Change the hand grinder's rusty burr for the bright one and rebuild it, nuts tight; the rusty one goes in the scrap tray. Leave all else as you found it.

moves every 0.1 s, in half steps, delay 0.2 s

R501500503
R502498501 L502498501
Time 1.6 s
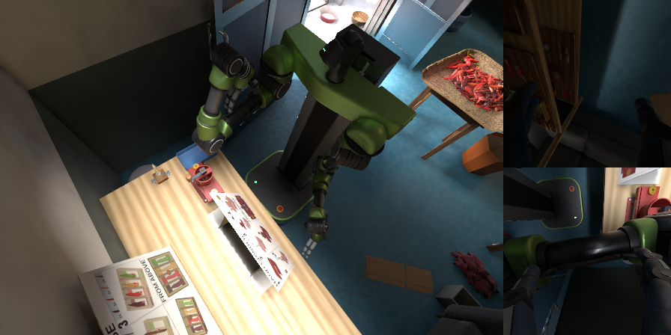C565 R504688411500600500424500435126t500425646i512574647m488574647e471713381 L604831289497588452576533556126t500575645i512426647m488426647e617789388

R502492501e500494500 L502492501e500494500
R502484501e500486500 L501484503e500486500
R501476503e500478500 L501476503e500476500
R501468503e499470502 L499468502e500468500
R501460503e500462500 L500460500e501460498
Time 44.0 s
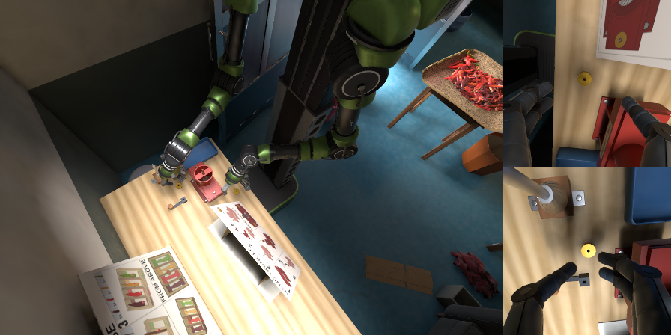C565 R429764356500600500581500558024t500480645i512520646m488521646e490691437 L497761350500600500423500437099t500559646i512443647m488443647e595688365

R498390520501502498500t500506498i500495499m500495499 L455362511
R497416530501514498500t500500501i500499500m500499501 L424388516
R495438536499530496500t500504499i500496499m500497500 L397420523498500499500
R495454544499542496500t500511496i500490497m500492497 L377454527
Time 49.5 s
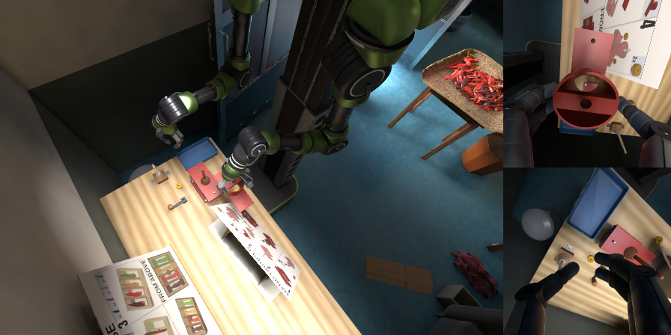C565 R434730382507600493596492475020t500481645i512518646m488518647e498693449 L499715333500600500422500437073t500545645i512455647m488455647e588690373

R605498423500500500500
R604500425
R599500430
R588502439
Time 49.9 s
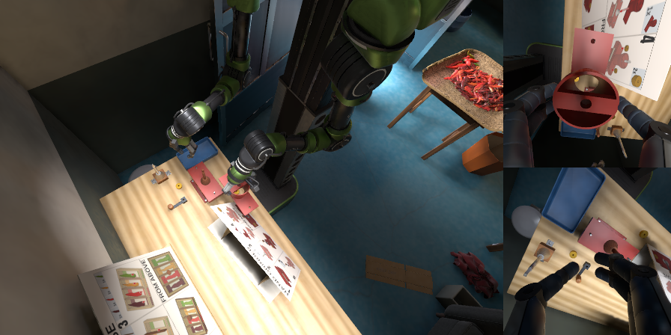C565 R450730370506600493596493474020t500481645i512518646m488518647e498693446 L501715331500600500422500437073t500545645i512455647m488455647e590689374

R572508451
R550516467
R529522482
R512518493
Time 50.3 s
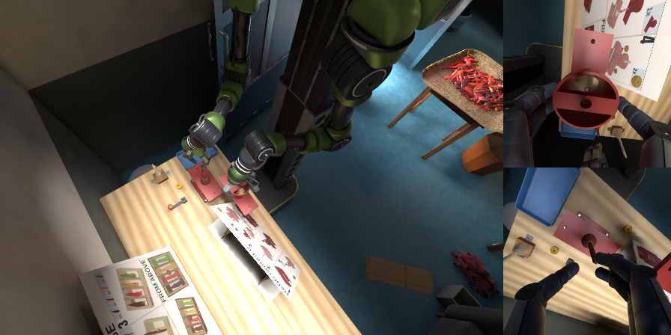C565 R462731360506600493596493474020t500481645i512518646m488518647e498692441 L502715331500600500422500437073t500545645i512455647m488455647e590689374

R504510499
hold
hold
R501500502
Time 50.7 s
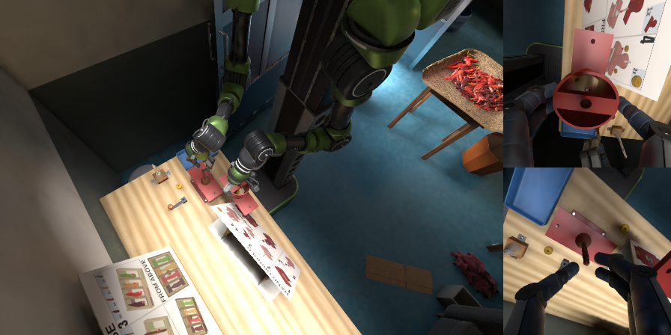C565 R464734359506600493596492474020t500481645i512518646m488518647e498692441 L501715331500600500422500437073t500545645i512455647m488455647e590689374

hold
R501504502
R501514502
R501524504500502500500
R501530504
R499532502
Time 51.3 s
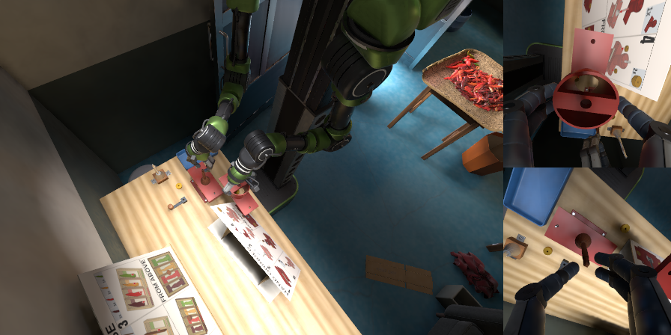C565 R464736359506600493596492474020t500481645i512518646m488518647e498692441 L502715331500600500422500437073t500545645i512455647m488455647e590689374

R501530502
R501522502
R501512502
hold
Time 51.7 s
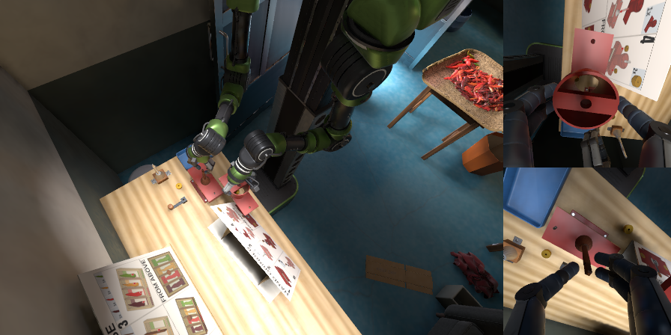C565 R464741359506600493596492473020t500481645i512518646m488518647e498692442 L501715331500600500422500437073t500545645i512455647m488455647e590689374

hold
R501500502t500504500i500495500m500495500
hold
Rt500504500m500495500
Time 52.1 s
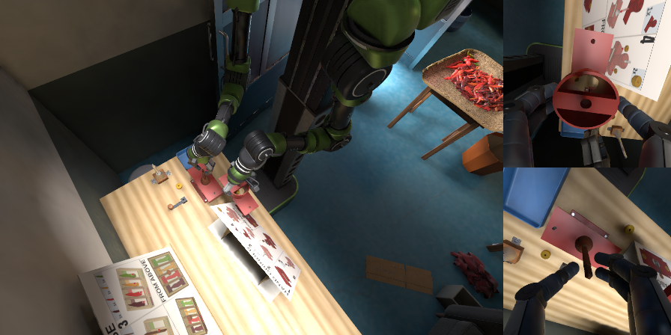C565 R464741359506600493596492473019t500481645i512517646m488517647e498692442 L502715331500600500422500437073t500545645i512455647m488455647e590689374

Rt500504500i500495500m500494500
Rt500504500i500495500m500495500
Rt500504500i500495500m500494500
Rt500504500i500495500m500499499
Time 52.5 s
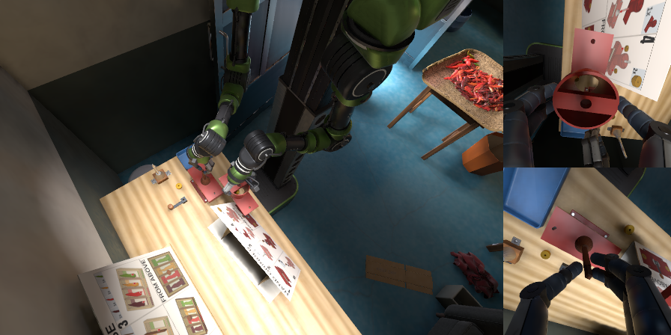C565 R464741359506600493596492473007t500487645i512511647m488511647e498692442 L502715331500600500422500437073t500545645i512455647m488455647e590689374

Rt500504500i500495500
Rt500505500i500496500
Rt500502499i500499499m500497499
Rt500505497i500496498m500492498
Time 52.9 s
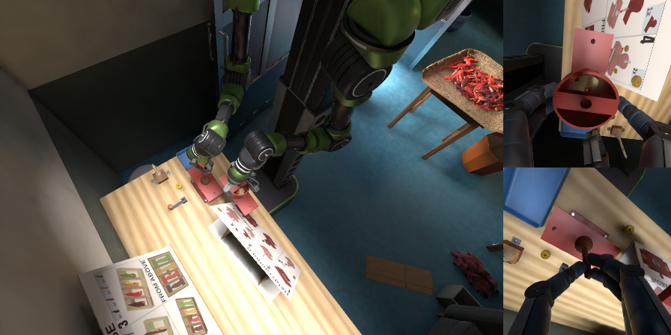C565 R464742359506600493596492473000t500491646i512505647m488511647e498692442 L501715331500600500422500437073t500545645i512455647m488455647e590689374

Rt500510494i500493496m500488495
Rt500511494i500492496m500487495
Rt500511495i500493497
Rm500487494
hold
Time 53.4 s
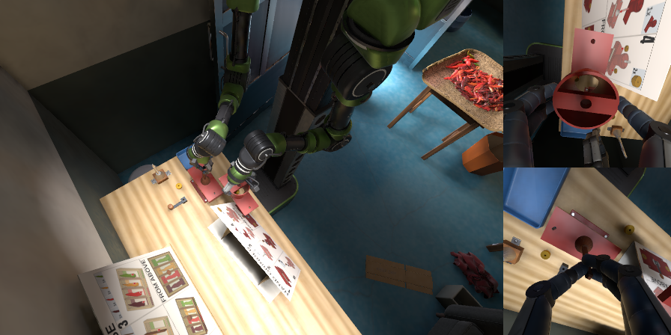C565 R464742359506600493596492473000t500493644i512501644m488509647e498692442 L501715331500600500422500437073t500545645i512455647m488455647e590689374

Rt500511495i500494497m500486494
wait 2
Rt500512494m500485493
Ri500493497
R501496502t500513494
Rm500484493
Rt500513493i500493496
Rt500514493i500492496m500483492
hold
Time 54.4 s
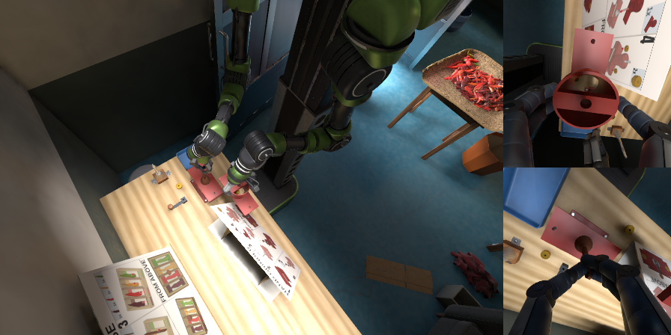C565 R464741359506600493596492473000t500494644i512500644m488508647e498692442 L501715331500600500422500437073t500545645i512455647m488455647e590689374

hold
R501480502i500492496
R501464502
R499448502
R499442504
R491448516
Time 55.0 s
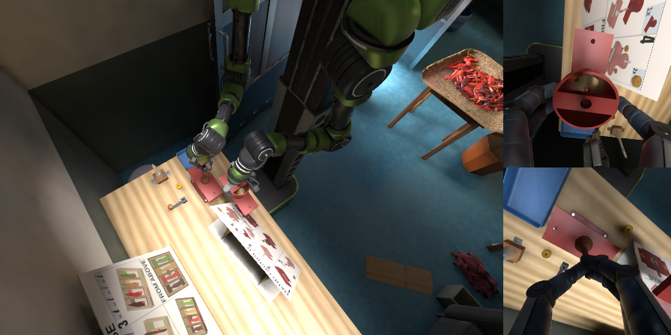C565 R464737359506600493596492473000t500493644i512500644m488508647e498692442 L501715331500600500422500437073t500545645i512455647m488455647e590689374

R479458529
R461474553
R445488571
R434496585
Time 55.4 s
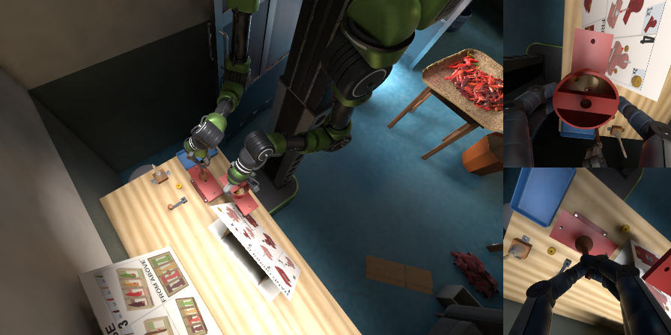C565 R461730363506600493596492474000t500494644i512500644m488508647e498692443 L502715331500600500422500437073t500545645i512455647m488455647e590689374

R428500591
R428500593
R428502593499498502500m500482491
R433514588 L502496501
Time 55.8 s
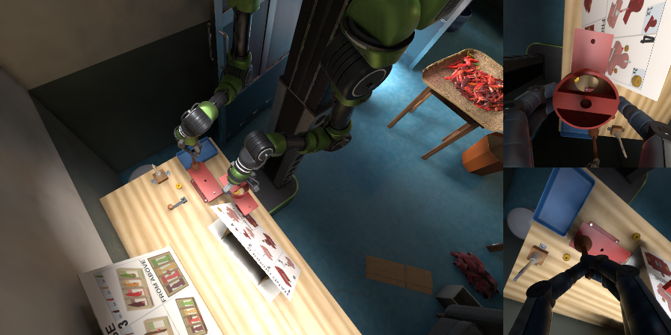C565 R450730377507599493596491474000t500494644i512500644m488508647e500693452 L501715331500600500422500437073t500545645i512455647m488455647e590689374

R440528580
R454546561
R471558541
R485558523
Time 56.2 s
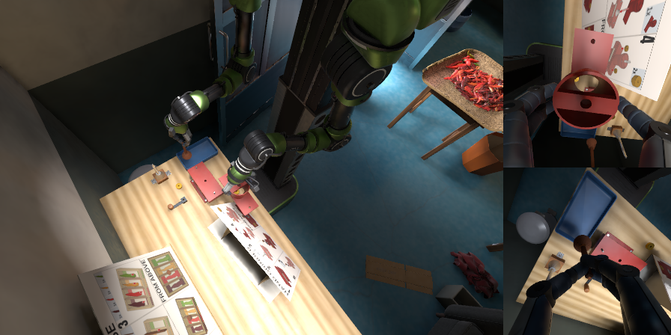C565 R440734390507599493596491474000t500494644i512500644m488508647e504693457 L501715331500600500422500437073t500545645i512455647m488455647e590689374

R495548511
R501530504
hold
hold
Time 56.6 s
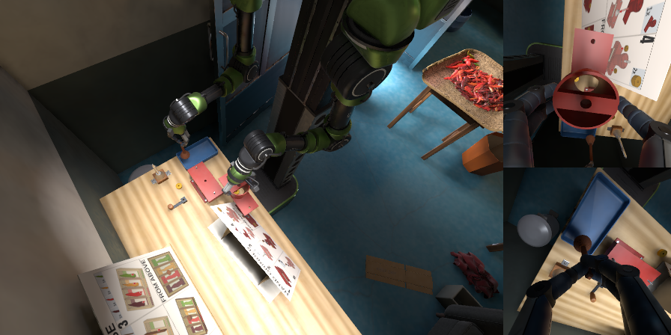C565 R437743392507600493596492474000t500494644i512500644m488508647e505693459 L501715331500600500422500437073t500545645i512455647m488455647e589689374

hold
hold
R501516502
R501534504
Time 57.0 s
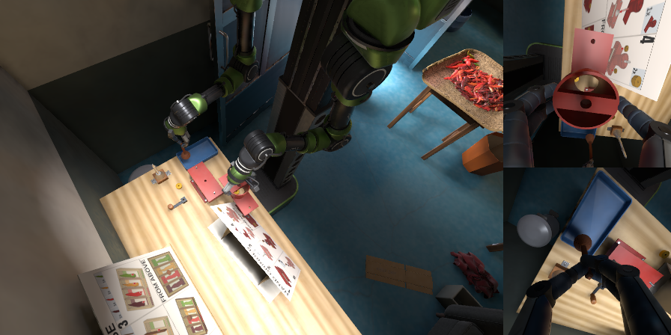C565 R437744392506600493596492474000t500494644i512500644m488508647e505693459 L501715331500600500422500437073t500545645i512455647m488455647e590689374

R501548504500502500500
R501550504
R501542502t500513494m500481491
R503534503
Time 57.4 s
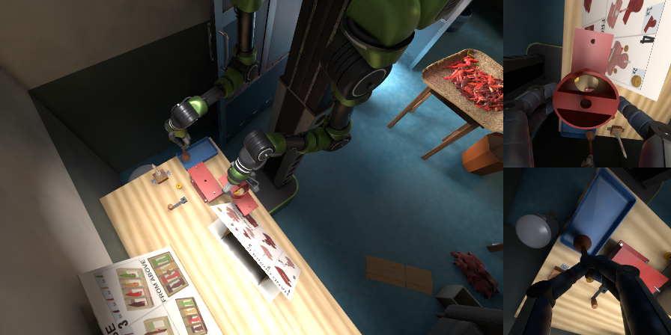C565 R437750393506600493596492474000t500494644i512500644m488508647e505693459 L501715331500600500422500437073t500545645i512455647m488455647e589689374

R510520509
R518510516
R528502523
R535502528
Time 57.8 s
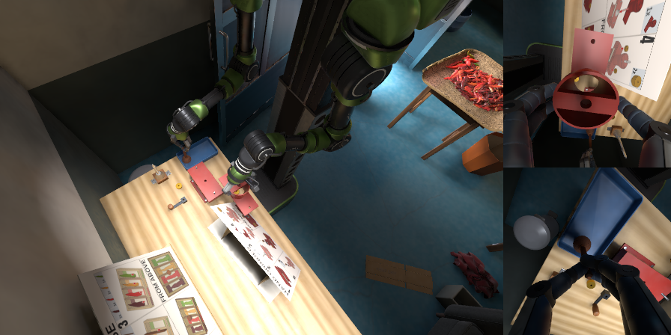C565 R438755394506600493596492474000t500493644i512499644m488508647e506693460 L501715331500600500422500437073t500545645i512455647m488455647e590689374

R542506534
R547510537
R550516541
R552524541
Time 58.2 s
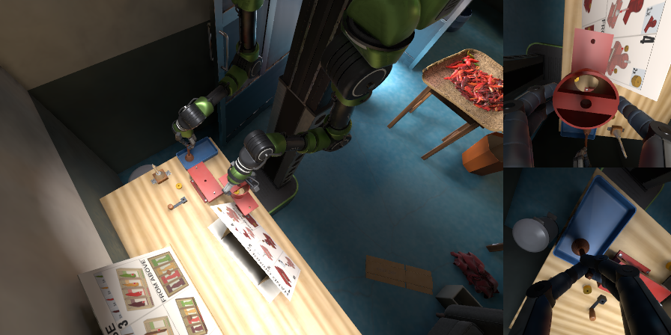C565 R444756398506600493596492474000t500493644i512499644m488508647e510692466 L502715331500600500422500437073t500545645i512455647m488455647e590689374

R552532541
R550540541
R545544537
R540546533
